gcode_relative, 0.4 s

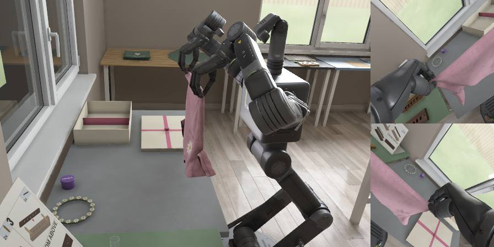R 328 -120 468, 0 0 -100, 99 17 0, 0, tips 17 48 121, 20 60 126, 4 55 124, -12 52 122, -27 54 109. L 326 168 468, 0 0 -100, -98 17 0, 0, tips 15 -43 122, 20 -59 125, 4 -58 125, -13 -53 122, -27 -54 109. Base. Camera 555 1173 812, -16 -90 -41, -99 15 5

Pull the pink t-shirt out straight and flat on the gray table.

T1 G91 G1 X-26.8 Y0.0 Z0.2 A0.0 B0.0 C0.0 S0.5
T2 G91 G1 X-26.9 Y-0.3 Z0.0 A0.0 B0.0 C0.0 S0.0
